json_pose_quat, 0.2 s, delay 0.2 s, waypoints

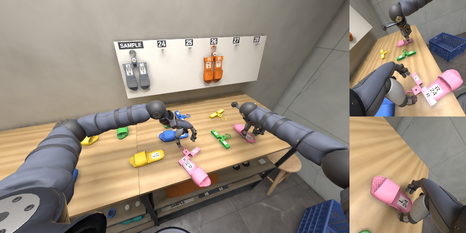R 695 -236 31, -9 -6 -99, 61 -80 0, 62, tips 15 8 124, 24 86 125, 6 85 125, -10 40 66, -22 39 60. L 480 89 91, -18 -21 -96, -75 66 0, 60, tips 15 -10 124, 23 -84 125, 7 -85 125, -10 -40 66, -21 -39 60. Base. Head 19 40. Camera 131 28 542, 73 25 -64, 32 -95 0
{"right": {"position": [0.695, -0.236, 0.031], "rotation": [0.015, 0.946, 0.319, -0.050], "gripper": 0.062, "thumb": [0.015, 0.008, 0.124], "index": [0.024, 0.086, 0.125], "middle": [0.006, 0.085, 0.125], "ring": [-0.010, 0.040, 0.066], "little": [-0.022, 0.039, 0.060]}, "left": {"position": [0.480, 0.089, 0.091], "rotation": [0.128, 0.406, -0.903, 0.057], "gripper": 0.060, "thumb": [0.015, -0.010, 0.124], "index": [0.023, -0.084, 0.125], "middle": [0.007, -0.085, 0.125], "ring": [-0.010, -0.040, 0.066], "little": [-0.021, -0.039, 0.060]}, "base": [0.000, 0.000, 0.000], "head": [0.330, 0.697]}

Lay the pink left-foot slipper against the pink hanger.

{"right": {"position": [0.695, -0.236, 0.013], "middle": [0.006, 0.086, 0.125], "ring": [-0.010, 0.040, 0.065], "little": [-0.021, 0.039, 0.059]}, "left": {"ring": [-0.010, -0.040, 0.065]}, "head": [0.332, 0.697]}
